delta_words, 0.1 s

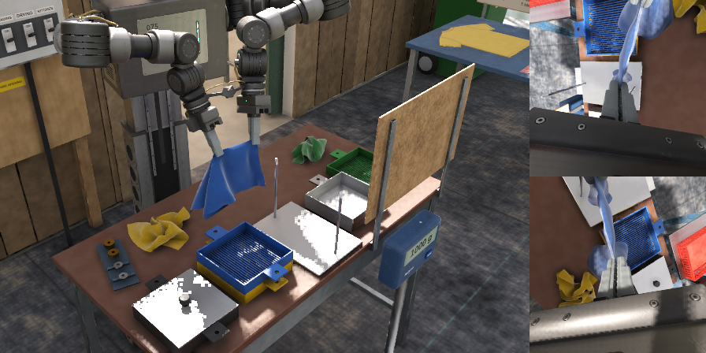R -118 751 1254, 36 91 -20, 49 -37 -79, 2. L -22 750 1315, 4 91 -41, -50 37 78, 2. Base. Camera 1049, 0 55 83, 100 -1 0

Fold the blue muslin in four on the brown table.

R left 1 up 3 away 5 tipaway 0 close 2 L left 2 up 2 away 4 tipaway 0 close 2 B465499555
